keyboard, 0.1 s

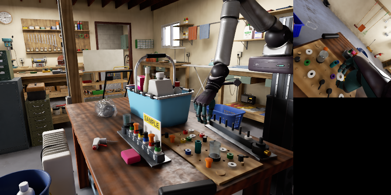R 255 303 834, -1 100 0, -78 -1 -62, 22, tips 15 24 125, 24 60 125, 6 62 125, -9 40 59, -21 40 53. Base. Camera 435, -1 22 97, 100 3 0

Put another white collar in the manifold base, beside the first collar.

> d23 r1 w5 q3 x15 ring 0 1 -1 little 0 1 -1
